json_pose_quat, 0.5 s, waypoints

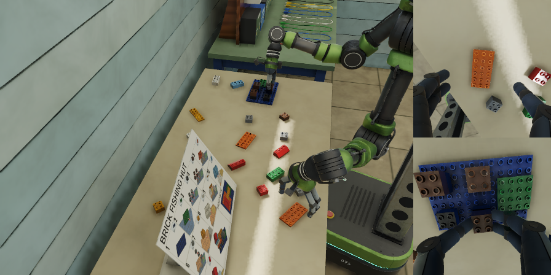R 606 -38 792, 1 -5 -100, 24 -97 5, 26, tips 0 -21 144, 12 21 146, -12 22 146. L 234 574 819, 0 0 -100, 97 -25 0, 101, tips 0 60 146, 12 -59 147, -12 -59 147. Base. Camera 88 1280 1724, 42 -61 -67, -84 -54 -4
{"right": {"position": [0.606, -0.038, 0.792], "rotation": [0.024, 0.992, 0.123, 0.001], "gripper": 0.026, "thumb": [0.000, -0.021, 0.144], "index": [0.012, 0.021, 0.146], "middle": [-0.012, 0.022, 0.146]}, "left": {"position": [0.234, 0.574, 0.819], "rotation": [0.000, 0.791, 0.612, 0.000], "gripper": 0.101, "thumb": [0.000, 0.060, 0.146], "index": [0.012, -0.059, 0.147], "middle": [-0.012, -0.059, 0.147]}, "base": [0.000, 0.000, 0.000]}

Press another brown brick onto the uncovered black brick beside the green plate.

{"right": {"position": [0.608, -0.037, 0.789], "rotation": [0.024, 0.992, 0.123, 0.000], "gripper": 0.011, "thumb": [0.000, -0.003, 0.137], "index": [0.012, 0.003, 0.139], "middle": [-0.012, 0.004, 0.139]}, "left": {"gripper": 0.097, "thumb": [0.000, 0.057, 0.146], "index": [0.012, -0.056, 0.146], "middle": [-0.012, -0.056, 0.146]}}
